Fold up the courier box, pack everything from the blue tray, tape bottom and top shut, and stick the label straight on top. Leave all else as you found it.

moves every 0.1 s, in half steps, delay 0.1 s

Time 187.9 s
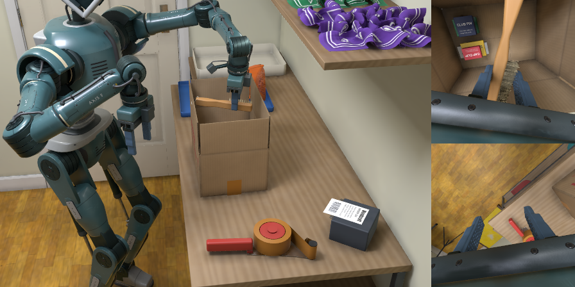C532 R446681531500600500538500592070e382657509 L515700615498600508521492598035e492641681

L512604418484500496500e495556442
L511614442488500498500e495566450
L507626468e493574464
L504630486e491572472
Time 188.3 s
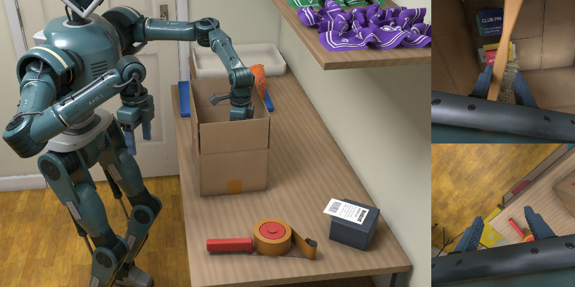C532 R446681531500600500538500592070e382658509 L517720602499600501521500598035e491651671

L502606498e492556484
L502570502
L502532502
hold
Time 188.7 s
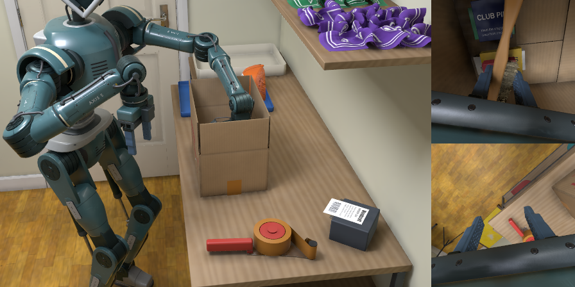C532 R446681531500600500538500592070e382657509 L517739601500600500521500598035e489663667

hold
hold
hold
L500502504
L500502504500498500500
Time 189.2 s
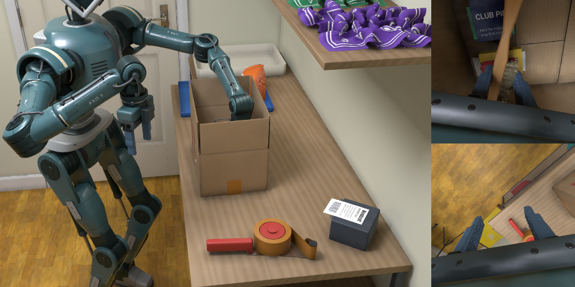C532 R446681531500600500538500592070e382657509 L517739601500600500521500598035e489664667

hold
hold
L500504500
L500508500
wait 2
L500508500500500500510
